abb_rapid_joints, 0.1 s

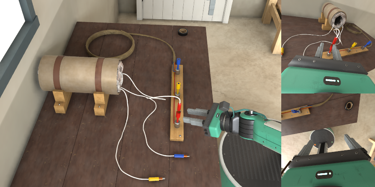R joints 101 54 -89 128 -78 94 -105, 438 -212 262, -1 0 -100, -1 -100 0, 110. L joints 83 80 -121 130 -39 -32 117, 527 300 127, 87 -38 -30, -39 -92 6, 30. Torso joints 632. Base. Camera 627 1022 968, 6 -70 -72, -100 -8 -1
T_ROB_R: MoveAbsJ [101.3,53.9,-88.8,127.6,-78.0,94.2,-105.3], vmax, fine, tool0;
T_ROB_R: g_MoveTo 110.0;
T_ROB_L: MoveAbsJ [82.9,80.5,-121.4,130.2,-38.9,-32.2,117.3], vmax, fine, tool0;
T_ROB_L: g_MoveTo 30.1;
Set_torso [631.7];
Set_base [0.0,0.0,0.0];

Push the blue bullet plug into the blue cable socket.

T_ROB_R: MoveAbsJ [101.3,54.0,-88.8,127.7,-78.0,94.2,-105.3], vmax, fine, tool0;
T_ROB_L: MoveAbsJ [90.8,80.5,-124.3,131.0,-13.2,-30.3,99.9], vmax, fine, tool0;
